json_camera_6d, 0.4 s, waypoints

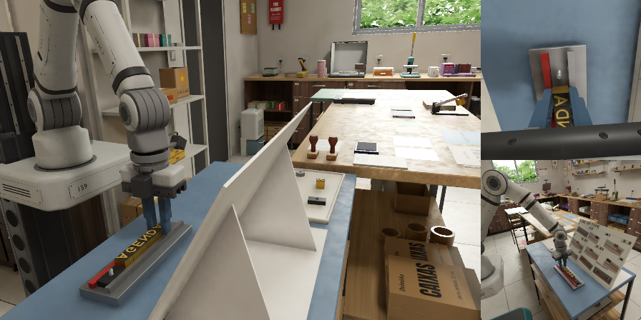R -157 126 657, 3 95 32, 94 8 -34, 21. Base. Camera 364, -3 -95 -31
{"arm": {"position": [-0.157, 0.126, 0.657], "rotation": [0.352, -0.307, 0.884, 0.935, 0.082, -0.344], "gripper": 0.021}, "base": [0.000, 0.000, 0.000]}

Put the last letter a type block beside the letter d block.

{"arm": {"position": [-0.158, 0.128, 0.656], "rotation": [0.352, -0.306, 0.885, 0.935, 0.082, -0.344], "gripper": 0.034}, "base": [0.000, 0.000, 0.000]}
